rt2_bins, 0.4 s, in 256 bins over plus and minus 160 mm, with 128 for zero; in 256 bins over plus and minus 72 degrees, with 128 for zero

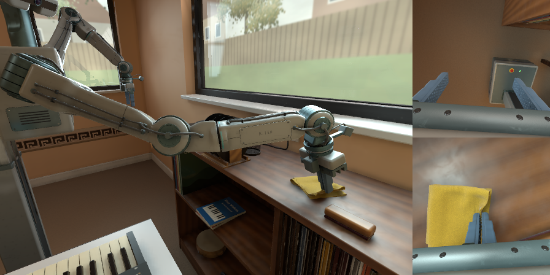R 728 -703 28, 29 -12 -95, -24 -97 5, 2. L 450 378 182, 0 0 -100, 0 -100 0, 110. Camera 165 -982 355, 49 82 -30, 85 -53 -3

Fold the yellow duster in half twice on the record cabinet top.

0 126 130 124 130 128 123 254 128 128 128 128 128 128 0
